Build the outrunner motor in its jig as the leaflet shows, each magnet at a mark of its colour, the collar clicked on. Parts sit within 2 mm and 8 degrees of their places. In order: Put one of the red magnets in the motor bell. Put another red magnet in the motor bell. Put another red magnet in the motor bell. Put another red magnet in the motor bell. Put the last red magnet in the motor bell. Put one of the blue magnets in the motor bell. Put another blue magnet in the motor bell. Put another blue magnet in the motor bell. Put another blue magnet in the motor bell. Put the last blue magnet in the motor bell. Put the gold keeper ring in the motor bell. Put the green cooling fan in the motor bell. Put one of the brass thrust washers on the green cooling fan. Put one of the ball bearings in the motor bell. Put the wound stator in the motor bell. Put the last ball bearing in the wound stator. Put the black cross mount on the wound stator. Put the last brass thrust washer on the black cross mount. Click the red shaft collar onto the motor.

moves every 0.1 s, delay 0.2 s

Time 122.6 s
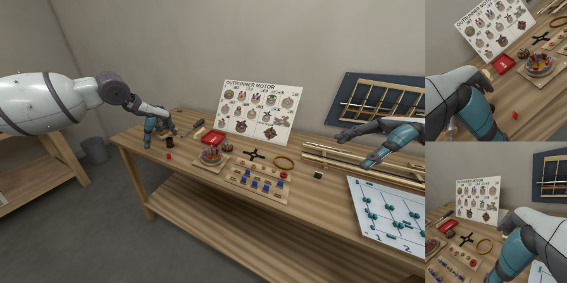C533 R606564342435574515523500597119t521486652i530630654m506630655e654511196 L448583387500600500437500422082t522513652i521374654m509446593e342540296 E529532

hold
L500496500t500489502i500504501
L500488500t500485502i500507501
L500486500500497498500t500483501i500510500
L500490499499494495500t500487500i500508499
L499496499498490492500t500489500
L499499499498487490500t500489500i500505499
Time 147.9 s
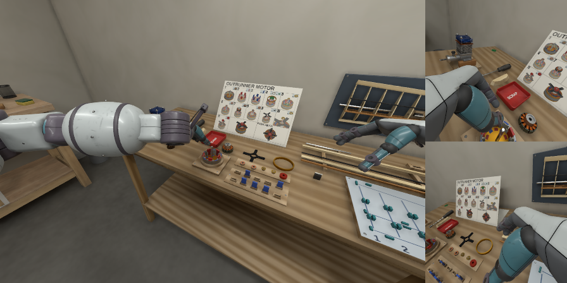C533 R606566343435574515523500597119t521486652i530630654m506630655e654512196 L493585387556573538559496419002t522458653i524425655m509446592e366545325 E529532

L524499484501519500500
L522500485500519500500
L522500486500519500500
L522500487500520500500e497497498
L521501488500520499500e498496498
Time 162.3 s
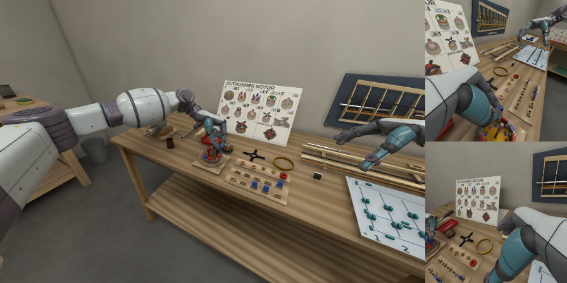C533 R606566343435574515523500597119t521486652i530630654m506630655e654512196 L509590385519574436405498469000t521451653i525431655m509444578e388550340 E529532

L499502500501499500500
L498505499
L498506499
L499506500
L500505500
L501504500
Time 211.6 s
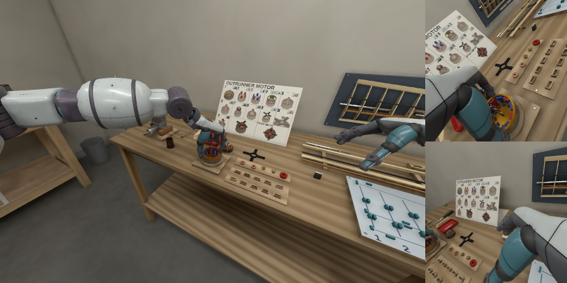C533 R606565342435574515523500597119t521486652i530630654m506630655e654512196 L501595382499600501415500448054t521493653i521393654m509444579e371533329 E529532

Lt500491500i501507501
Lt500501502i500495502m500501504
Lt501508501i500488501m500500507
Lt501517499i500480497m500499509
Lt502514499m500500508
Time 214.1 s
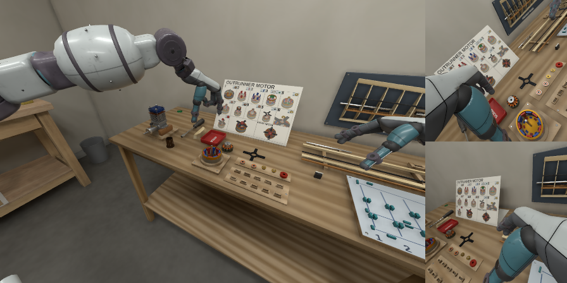C533 R606564342435574515523500597119t521486652i530630654m506630655e654511196 L497556389500600500423500437071t521505654i522382655m508446593e373523328 E529532

Lt500501500i500502500
Lt500500499i499500500
Lt500499500i500501500 B501502500
Lt500493501i500505501m500500497 B503506500
Lt500499500i500499500m500500499 B506511500
B509515500
Lm500500501 B511519500
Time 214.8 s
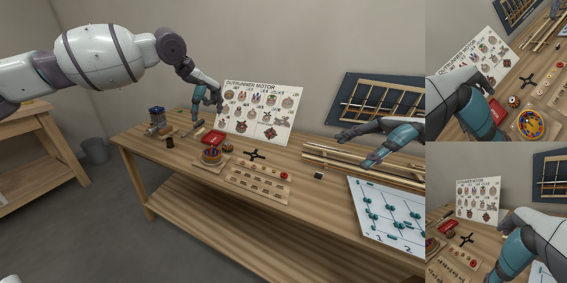C533 R606564342435574516523500597119t521486652i530630654m506630655e654511196 L497556390500600500423500437067t521502654i521384655m509445593e372522329 E529532

Lm500500501 B512523500
B514527500
B516529499
B518532499
B519534500
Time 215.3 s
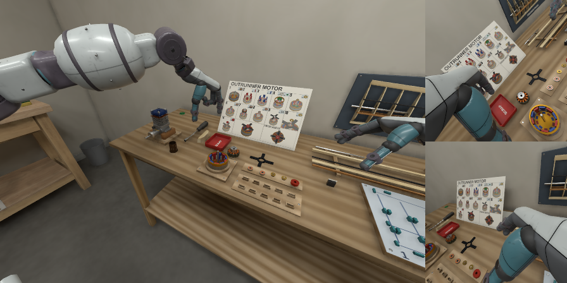C533 R606564342435574516523500597119t521486652i530630654m506630655e654511196 L497556389500600500423500437068t521502653i521382655m509446593e372522329 E529532

B520536500
B520537500
B520537500
B521537500
L500500500 B521537500
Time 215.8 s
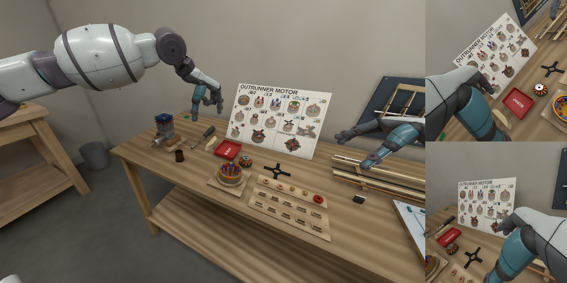C533 R606564342435574515523500597119t521486652i530630654m506630655e654511196 L497556389500600500423500437068t521502653i521382655m509446593e373522329 E529532

B520537499
B519536499
B518533500
B517530500
B515528500
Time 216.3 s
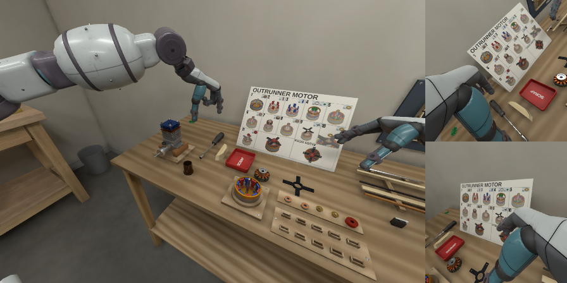C533 R606564342435574515523500597119t521486652i530630654m506630655e654511196 L497556389500600500423500437068t521502653i521382655m509446593e373522328 E529532

B514525500
B512521500
B509517500
B507513500
B505509500
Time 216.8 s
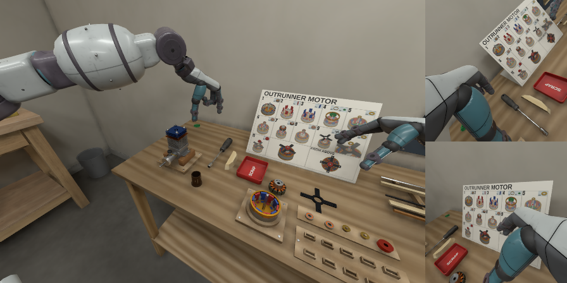C533 R606564342435574515523500597119t521486652i530630654m506630655e654511195 L497556389500600500423500437068t521502653i521382655m509446593e373522328 E529532

hold
hold
hold
hold
hold
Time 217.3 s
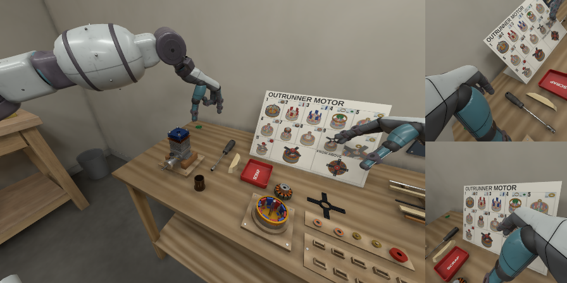C533 R606564342435574515523500597119t521486652i530630654m506630655e654511195 L497556389500600500423500437068t521502653i521382655m509446593e373522328 E529532

hold
L497503511500499500500t500498500i500501500
L495505523t500495500i500504500
L492509535500498500500t500492500i500508500
L490511544500496500500t500490500i500510500
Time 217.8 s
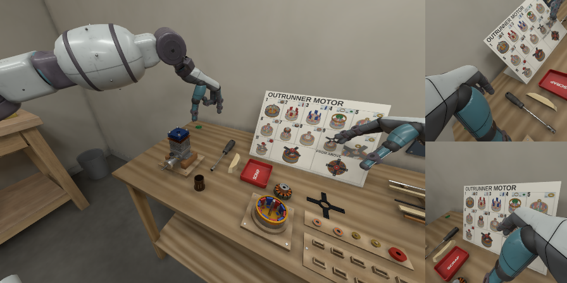C533 R606564342435574515523500597119t521486652i530630654m506630655e654511196 L496556391500600500423500436068t521502653i521382655m509446593e373523329 E529532

L488512549501495500500t500490499i500510499e509502507
L488512550501495499500t500490494i500510493e510500507
L488512549501495499500t501489488i501510488
L488512549502495500500t502490484i503510484
L488512550502495500500t502495489i502503492
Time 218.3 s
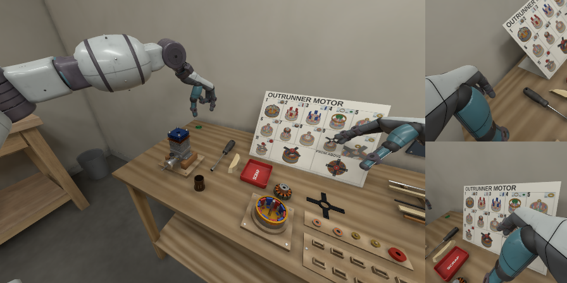C533 R606564342435574515523500597119t521486652i530630654m506630655e654511196 L491562414501600500427500431046t522488652i521397653m509446593e378524333 E529532

L488512550501495500500t501496491i501503492e520501512
L488512550501494500500t501498496e522499512
L488512550502495500500t500498497
L488514549502495500500t501500499
L489517546502496500500t501500499
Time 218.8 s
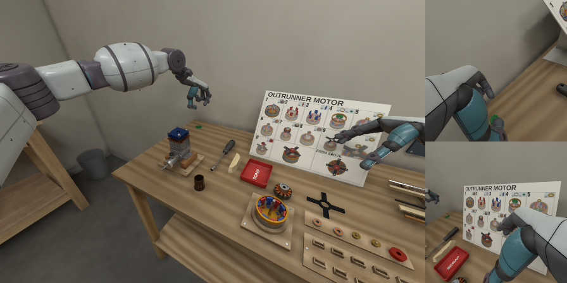C533 R606564342435574515523500597119t521486652i530630654m506630655e654511196 L485568441502600500434501425030t524477635i524407636m509446593e389524339 E529532

L491525538502497500500t500500499
L493534528e518512509
L496541516501499501500t499500500
L499542506
L499545501
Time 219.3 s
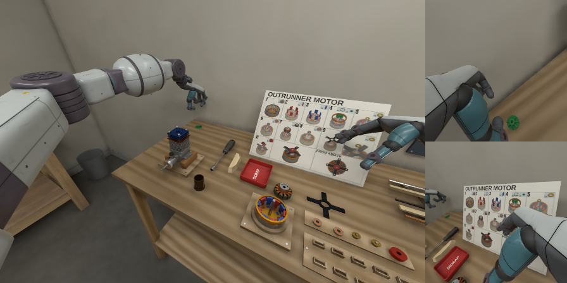C533 R606564342435574515523500597119t521486652i530630654m506630655e654511196 L479580463502600501439502421029t525476633i524407635m509446593e402531347 E529532

L499539500
L500531500e499511500
L500522500e499506499
L500511499
hold
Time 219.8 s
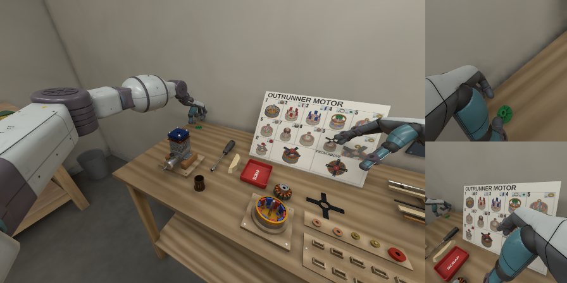C533 R606564342435574515523500597119t521486652i530630654m506630655e654511196 L479601465501600502439502421029t524476633i524407635m509446593e404539348 E529532

hold
hold
L500508500500501500500
L501514500
L501516500
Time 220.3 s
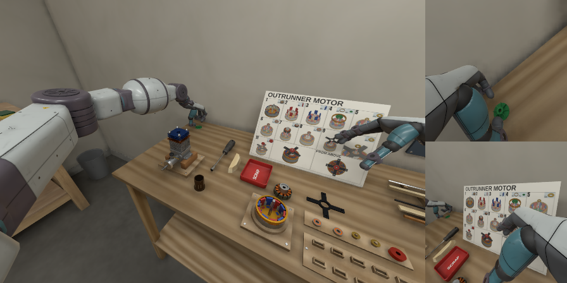C533 R606564342435574515523500597119t521486652i530630654m506630655e654511196 L479604465501600502439502421029t524476633i524407635m509446593e403540348 E529532

L500512500
L499508500
hold
L500503500
L500503500
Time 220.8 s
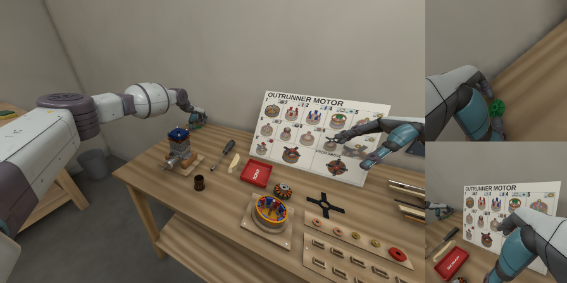C533 R606564342435574515523500597119t521486652i530630654m506630655e654511196 L479610465502600502438503421029t524476633i524407635m509446593e404543348 E529532

Lt500499500i500502500
Lt500496500i501505500
L500502500
Lt500495500i500504500
Li500504500
Li500504501
Lt500497501i500504501
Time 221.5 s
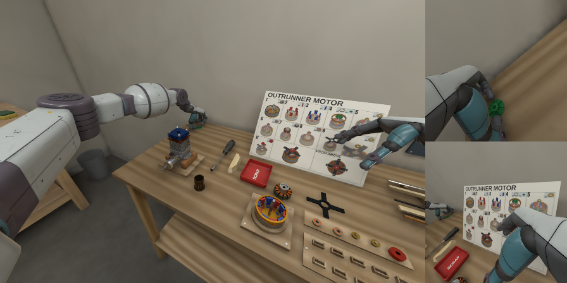C533 R606564342435574515523500597119t521486652i530630654m506630655e654511196 L479610465502600502438503421024t524473633i525412634m509446593e404543348 E529532

Li500504501
Lt500497500i500505500
Lt500501500i500501500
Lt500499499i500502499m500500499
Lt500498499i500503499m500501496
hold
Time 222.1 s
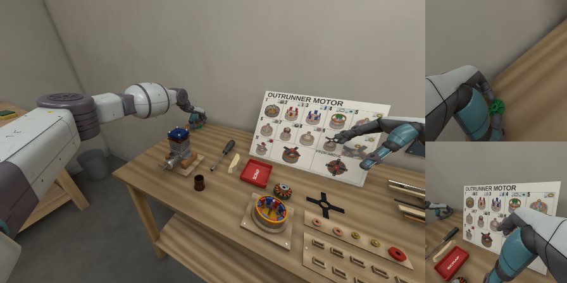C533 R606564342435574515523500597119t521486652i530630654m506630655e654511196 L479610465502600502438503421018t524470634i525416635m509446593e404543348 E529532

L499502500t501497499i501504499m500500496
Lm500500496
L499501500t500497499m500500496
hold
L500499500m500500496
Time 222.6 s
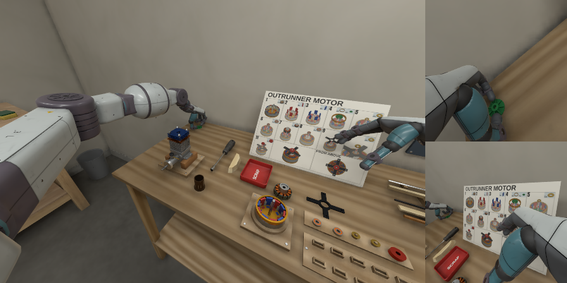C533 R606564342435574515523500597119t521486652i530630654m506630655e654511196 L479610465502600502438503421018t525469633i526416635m509446587e404543348 E529532

L500497500
L500489500
L500479500500501500500m500499498
L500465500e499483499
L500455500500502500500e499480498
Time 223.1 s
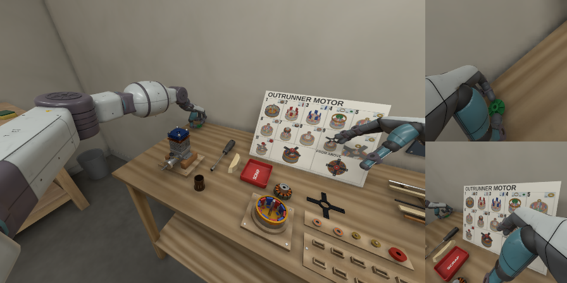C533 R606564342435574515523500597119t521486652i530630654m506630655e654511196 L479606465501600502438502421018t524469634i526416635m509446582e404542348 E529532

L501449499500502500500e500480499
L501451496499502500500e500481499
L504455486499503500500e491482494
L507462473500503500500e479484489
L509477460500503500500e472489488
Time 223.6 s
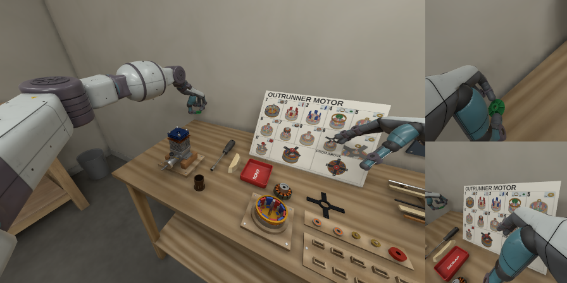C533 R606564342435574515523500597119t521486652i530630654m506630655e654511196 L479582464502600502435503424018t524469634i526416635m509445581e403533347 E529532

L511490453499503500500e469496485
L512498450499503500500e471498485
L513500450499503500500e473498485
L513502449499503500500e477500487
L513500449499504499500e478502487
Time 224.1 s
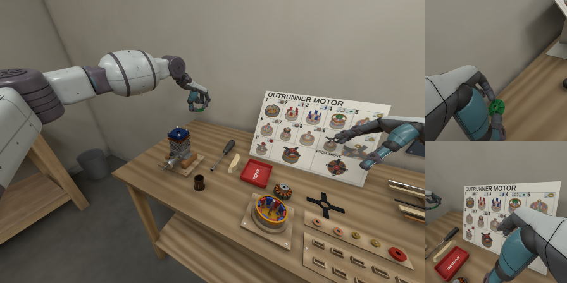C533 R606564342435574515523500597119t521486652i530630654m506630655e654511196 L485573440501600503431503427018t524469634i526416635m509445581e389527340 E529532

L513501449499504499500e480501487
L513501450498503500500
L513501450498503500500
L514500450499503500500
L513501449499503500500
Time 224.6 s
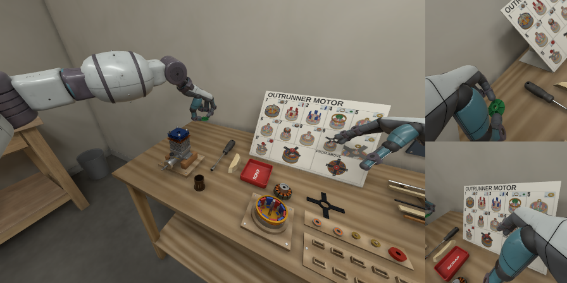C533 R606564342435574515523500597119t521486652i530630654m506630655e654511196 L492573413502600502427503431018t524469634i526416635m509445581e377528333 E529532

L513502450e490498492
L511506455499502500500
L510512463
L506518477
L502518491
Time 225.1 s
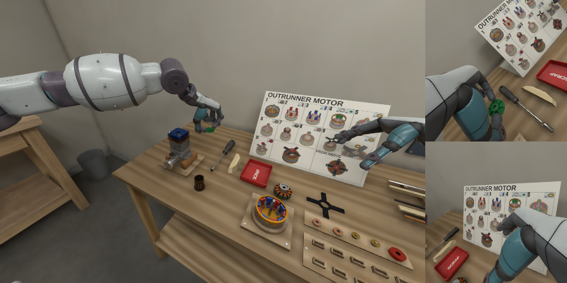C533 R606564342435574515523500597119t521486652i530630654m506630655e654511196 L498575387501600503424503435018t524469634i526416635m509445581e371528328 E529532

L501512498
hold
hold
hold
hold
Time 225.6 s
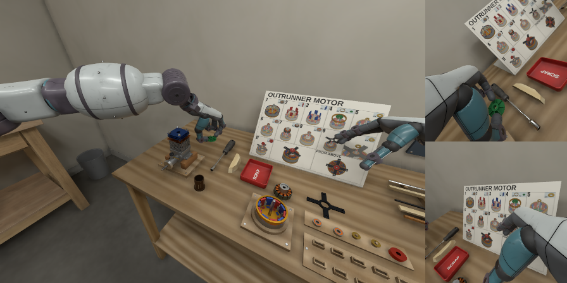C533 R606564342435574515523500597119t521486652i530630654m506630655e654511196 L499581383501600502424502435018t524469634i526416635m509445581e370530328 E529532

hold
B499497500
B496493500
B494489500
B491485500
B489481499
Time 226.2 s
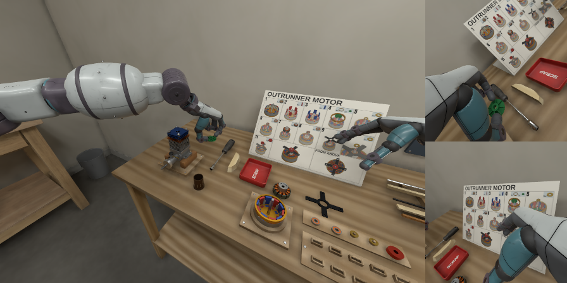C533 R606564342435574515523501597119t521486652i530630654m506630655e654511196 L500581383502600501424502435018t524469634i526416635m509445581e370530328 E529532

B487477499
B486474500
B484471500
B482468500
B481466499
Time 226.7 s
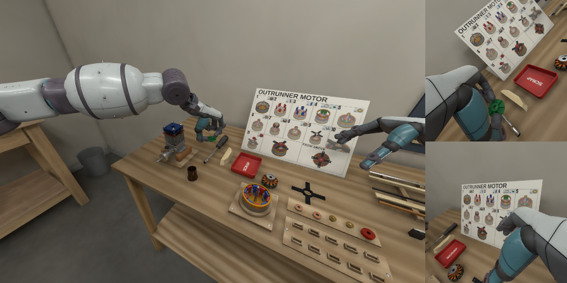C533 R606564342435574515523500597119t521486652i530630654m506630655e653511197 L499581383502600502424502435018t524469634i526416635m509445581e369530329 E529532

L500499499 B480464499
B479463500
B479462500
B479462500
B479463499
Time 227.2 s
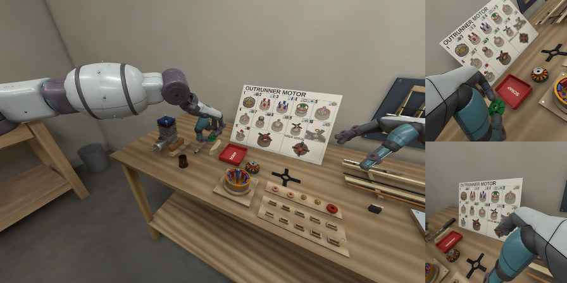C533 R606564342435574515523500597119t521486652i530630654m506630655e653511198 L499581383501600502424502435018t524469634i526416635m509445581e368530330 E529532

B480464499
B481466499
B482467500
B483470500
B484473500
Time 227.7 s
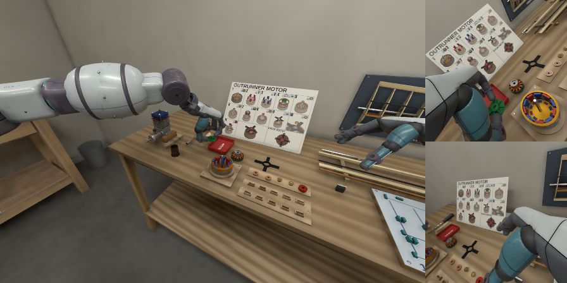C533 R606564342435574516523500597119t521486652i530630654m506630655e653511198 L499581383501600502424502435018t524469634i526416635m509445581e368530329 E529532

B486476500
B489479500
B491483500
B493488499
B496492499
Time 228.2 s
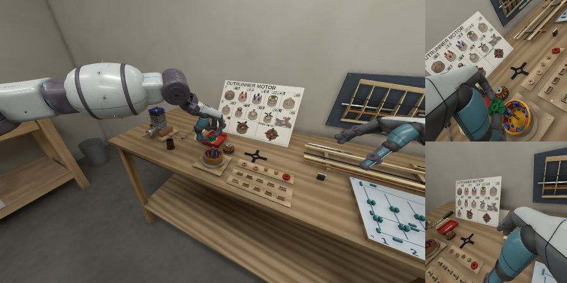C533 R606564342435574516523500597119t521486652i530630654m506630655e653511197 L499581383501600502424502435018t524469634i526416635m509445581e369530329 E529532

hold
hold
hold
hold
hold
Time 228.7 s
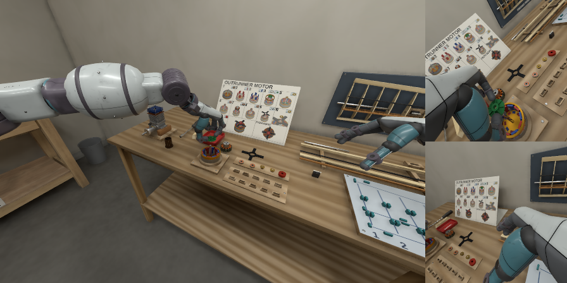C533 R606564342435574515523500597119t521486652i530630654m506630655e654511196 L499581383501600502424502435018t524469634i526416635m509445581e370530327 E529532

hold
hold
hold
L499506500
L499511499
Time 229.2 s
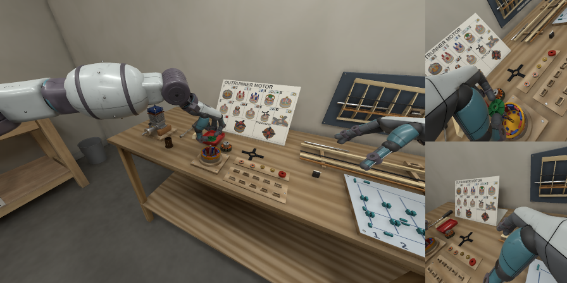C533 R606564342435574515523500597119t521486652i530630654m506630655e654511196 L499581383501600502424502435018t524469634i526416635m509445581e370530328 E529532

L499512499
L499510500500501500500
L500506500
hold
hold
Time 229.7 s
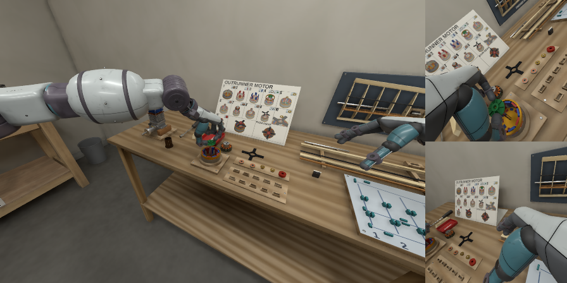C533 R606564342435574515523500597119t521486652i530630654m506630655e654511196 L499586383501600502424502435018t524469634i526416635m509445581e369532327 E529532

hold
L499501500499499499500
L499503500498498499500
L499504500t501497499i500504499
L500504499
L500504499
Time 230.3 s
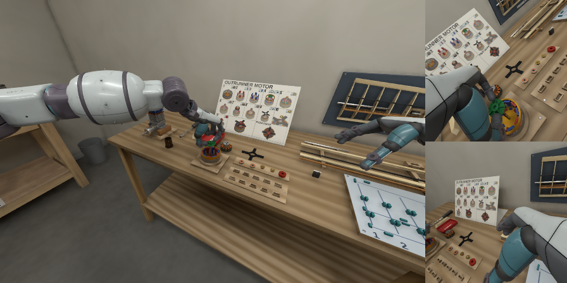C533 R606564342435574515523500597119t521486652i530630654m506630655e654511196 L499587383502600500425502434018t524469634i526416635m509445581e369532327 E529532

L500504500
L500504500
L500504500
hold
hold
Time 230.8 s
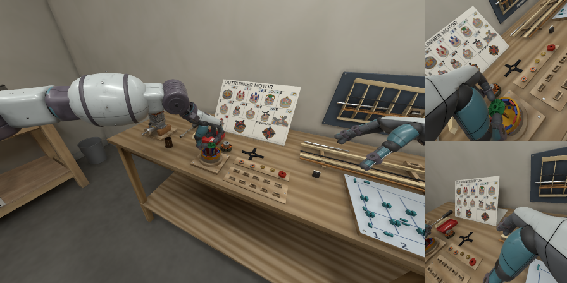C533 R606564342435574515523500597119t521486652i530630654m506630655e654511196 L499589382502600500425502434018t525469634i525416636m509445581e369533327 E529532

hold
L500503500
L500505500
L500508500
L500509500
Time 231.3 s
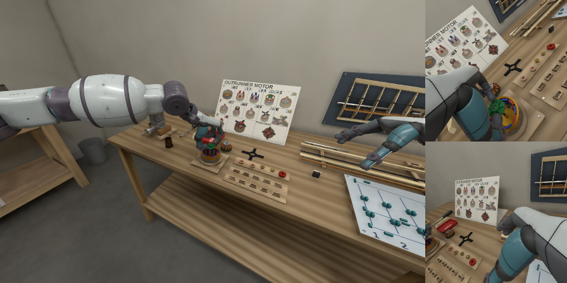C533 R606564342435574515523500597119t521486652i530630654m506630655e654511196 L499590382502600500425502434018t525469634i525416636m509445581e369533327 E529532

L500510500
L500510500
L500509499
L500507499
hold
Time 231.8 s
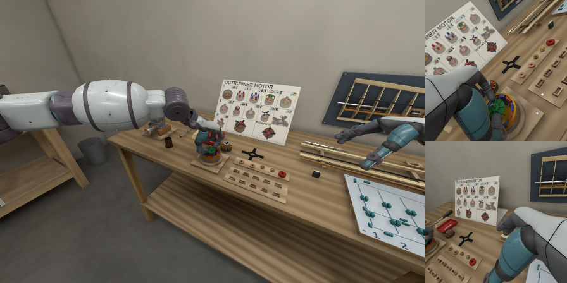C533 R606564342435574515523500597119t521486652i530630654m506630655e654511196 L499595382502600500425502434018t525469634i525416636m509445581e369535327 E529532

L500501500
hold
hold
Lt500499499i501502499
Lt501500500i500501500
